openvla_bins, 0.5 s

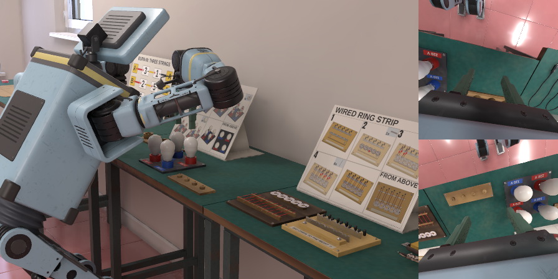R -81 -55 1960, -1 97 24, -54 -21 81, 80. L -351 -77 2282, 0 97 24, -54 -20 82, 60. Base. Camera 603, 1 -97 -24

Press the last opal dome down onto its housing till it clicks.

done
